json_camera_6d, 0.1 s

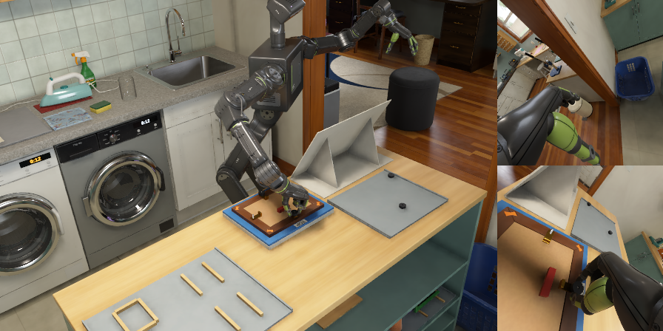R 160 159 1691, 5 86 50, 91 -25 33, 9, tips 16 29 124, 16 62 126, 7 45 63, -10 43 56, -22 41 51. L 702 -521 2259, 6 86 50, -94 -12 32, 96, tips 15 12 123, 21 -106 124, 4 -106 125, -13 -107 122, -28 -104 102. Base. Camera 1061, -6 -86 -50
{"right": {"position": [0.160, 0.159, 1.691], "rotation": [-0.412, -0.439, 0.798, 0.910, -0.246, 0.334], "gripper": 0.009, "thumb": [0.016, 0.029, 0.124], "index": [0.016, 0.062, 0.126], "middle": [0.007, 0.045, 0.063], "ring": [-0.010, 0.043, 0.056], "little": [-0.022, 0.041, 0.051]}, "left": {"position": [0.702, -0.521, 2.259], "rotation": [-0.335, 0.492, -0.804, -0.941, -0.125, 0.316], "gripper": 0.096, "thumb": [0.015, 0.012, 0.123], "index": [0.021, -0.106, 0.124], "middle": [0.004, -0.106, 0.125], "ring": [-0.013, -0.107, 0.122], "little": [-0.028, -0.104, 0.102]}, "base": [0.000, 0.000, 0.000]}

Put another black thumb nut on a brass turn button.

{"right": {"position": [0.159, 0.160, 1.691], "rotation": [0.023, -0.507, 0.862, 0.998, -0.033, -0.046], "gripper": 0.000, "thumb": [0.017, 0.046, 0.119], "index": [0.018, 0.045, 0.120], "middle": [0.007, 0.045, 0.063], "ring": [-0.011, 0.042, 0.056], "little": [-0.021, 0.041, 0.051]}, "left": {"position": [0.702, -0.521, 2.259], "rotation": [-0.335, 0.491, -0.804, -0.941, -0.125, 0.316], "gripper": 0.096, "thumb": [0.015, 0.012, 0.123], "index": [0.021, -0.106, 0.124], "middle": [0.004, -0.106, 0.125], "ring": [-0.013, -0.107, 0.122], "little": [-0.028, -0.104, 0.102]}, "base": [0.000, 0.000, -0.001]}
